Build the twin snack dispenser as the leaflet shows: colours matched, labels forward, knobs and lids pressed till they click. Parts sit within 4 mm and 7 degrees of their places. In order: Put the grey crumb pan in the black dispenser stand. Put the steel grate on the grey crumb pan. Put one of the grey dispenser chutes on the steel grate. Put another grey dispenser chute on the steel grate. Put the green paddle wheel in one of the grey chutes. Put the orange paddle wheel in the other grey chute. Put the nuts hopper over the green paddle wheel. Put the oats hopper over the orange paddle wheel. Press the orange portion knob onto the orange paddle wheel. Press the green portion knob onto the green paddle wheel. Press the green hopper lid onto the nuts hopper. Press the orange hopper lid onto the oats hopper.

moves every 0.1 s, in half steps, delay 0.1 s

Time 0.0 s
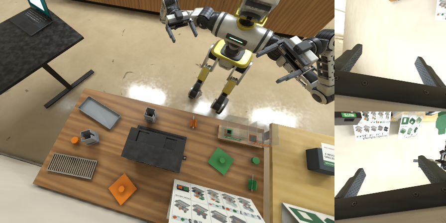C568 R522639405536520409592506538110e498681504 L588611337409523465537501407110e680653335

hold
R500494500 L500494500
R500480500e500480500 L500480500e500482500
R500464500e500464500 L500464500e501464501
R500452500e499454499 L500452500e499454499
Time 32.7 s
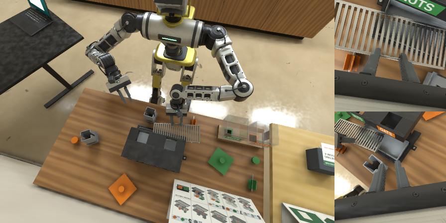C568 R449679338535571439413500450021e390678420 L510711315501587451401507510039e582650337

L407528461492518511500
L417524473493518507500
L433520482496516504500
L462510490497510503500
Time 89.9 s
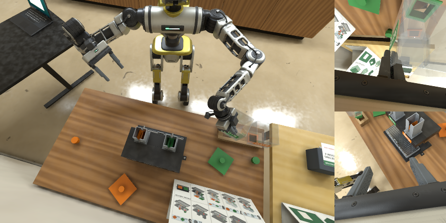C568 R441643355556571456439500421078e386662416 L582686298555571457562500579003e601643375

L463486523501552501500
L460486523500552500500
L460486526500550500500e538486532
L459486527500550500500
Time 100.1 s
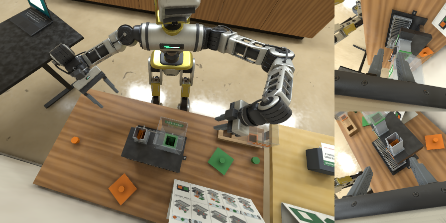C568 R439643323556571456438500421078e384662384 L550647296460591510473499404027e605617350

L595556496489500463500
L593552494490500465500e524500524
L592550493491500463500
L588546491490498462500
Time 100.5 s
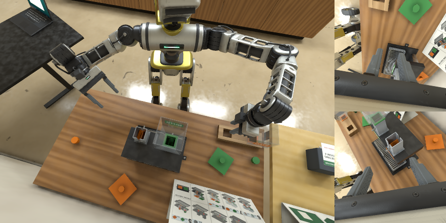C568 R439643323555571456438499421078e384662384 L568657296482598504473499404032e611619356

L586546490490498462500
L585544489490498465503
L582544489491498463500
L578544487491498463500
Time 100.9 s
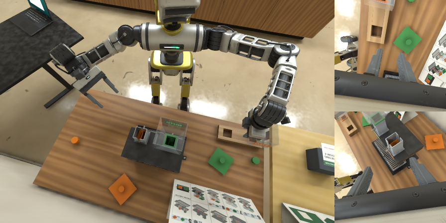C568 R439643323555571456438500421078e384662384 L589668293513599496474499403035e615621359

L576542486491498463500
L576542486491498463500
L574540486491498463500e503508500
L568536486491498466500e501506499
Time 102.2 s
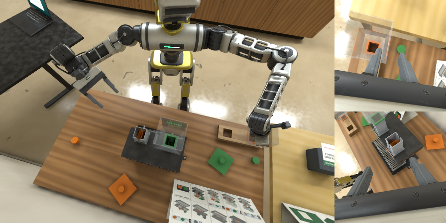C568 R439643323555571456438500421078e384662384 L617684288556582486477500403035e617626359

L533542496500498500500
L530542496
L525536494
L518528496
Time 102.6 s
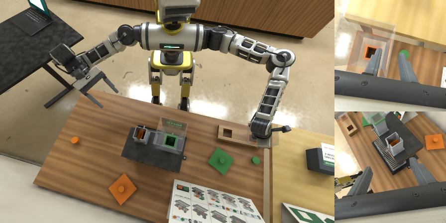C568 R439643323555571456438499421078e384662384 L624693287556582487477500403035e618630359

L514520497
L507510499
hold
hold
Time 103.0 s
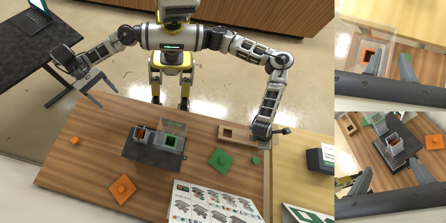C568 R439643323555571456438499421078e384662384 L627698286556582487477500403035e618632359

hold
L500500500500500500465
hold
hold
hold
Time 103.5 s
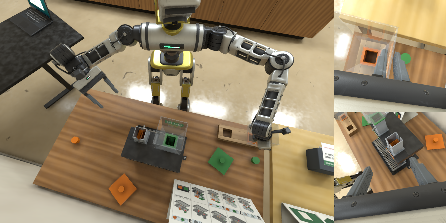C568 R439643323555571456438500421078e384662384 L627698286556582487477500403014e618632359

hold
hold
L500474500
L497450500
L486442503497492500500
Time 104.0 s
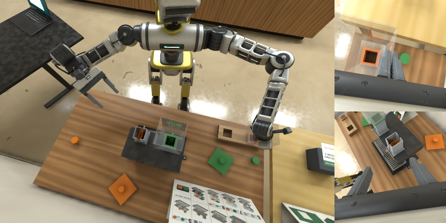C568 R439644323555571456438500421078e384662384 L627695286556582487477500403003e618631359

L473452510494484500500
L451462518490470501500
L432472528487458504500e480480483
L418482531484450507500
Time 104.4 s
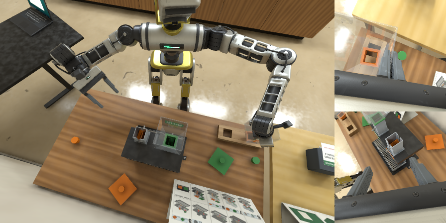C568 R439643323555571456438499421078e384662384 L619686289556582491494494400003e618628359

L414490536484448507500
L410494537486446509500
L407498540489446511500
L404500540489446514500
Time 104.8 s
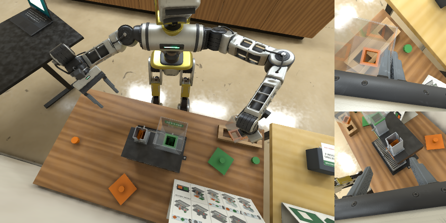C568 R439643323555571456438499421078e384662384 L600683297552585503532483407003e613625355

L401500543489446514500
L397498544490448516500e476490482
L394498547494448517500e472478483
L393496548497446517500e472480483
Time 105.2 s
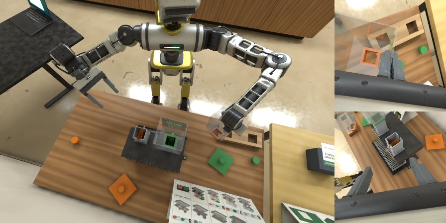C568 R439643323555571456438500421078e384662384 L579683306539591514567482428003e608625350

L390492548499446518500e476490484
L388490550501448518500e476494484
L388486550503450517500e473492484
L388480550506452517500
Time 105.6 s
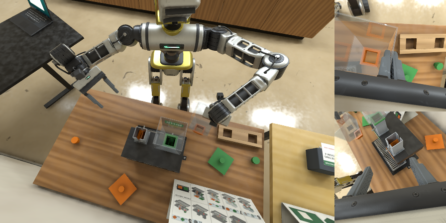C568 R439644323555571456438499421078e384662384 L556682316521595525591491459003e602622347

L388474550509452517500
L390470545511450514500
L390462543513450513500
L391452538513450513500
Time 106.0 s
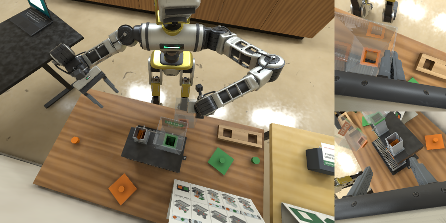C568 R439643323555571456438500421078e384662384 L533676326501594535600501494003e596620344

L395444534511450511500
L401434526513450510500
L405426519514450508500
L411420507514450508500
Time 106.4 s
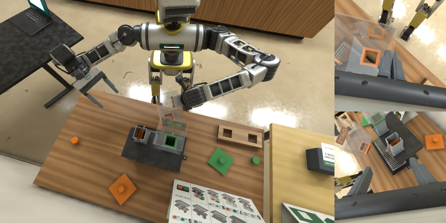C568 R439643323555571456438499421078e384662384 L511664333481590540595507530003e589616341

L414416499513450507500
L415416486514448506500
L415420475513448504500
L418432461511446503500
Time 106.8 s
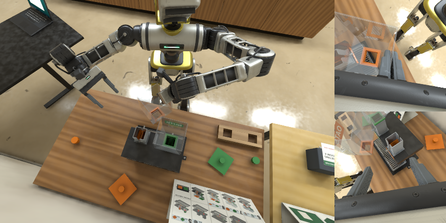C568 R439643323555571456438499421078e384662384 L493647332463585538577505564003e580609341

L421446446508444503500
L425468434507446501500
L429488424504448501500
L438508424501454501500
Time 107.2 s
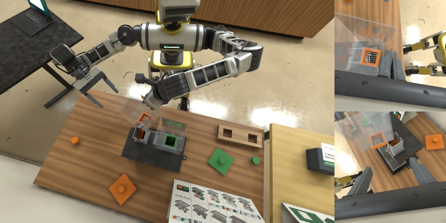C568 R439643323555571456438499421078e384662384 L476637320450582526546500589003e567603342

L452518432500464500500
L473516459499480501500
hold
hold
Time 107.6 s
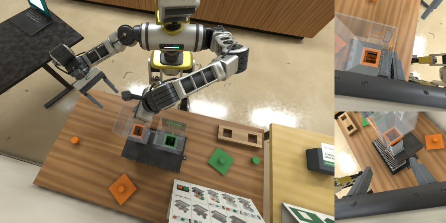C568 R439644323555571456438500421078e384662384 L467640309445582516526499597003e557605341

L503500500499500499500
L501500499
hold
L501498499499500501500
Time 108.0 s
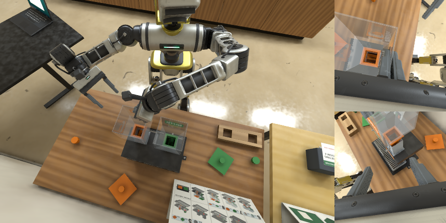C568 R439644323555571456438500421078e384662384 L468640309445582515526499597003e557604341

hold
L500498500497500503500
L501506501
L501516501
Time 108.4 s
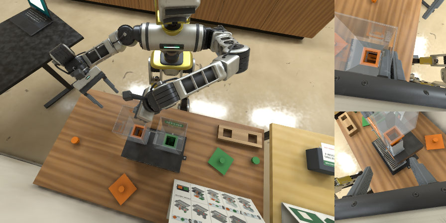C568 R439644323555571456438500421078e384662384 L468640309444582514526501597003e557604341

L500522500
L500522500
L500522500
L500522500
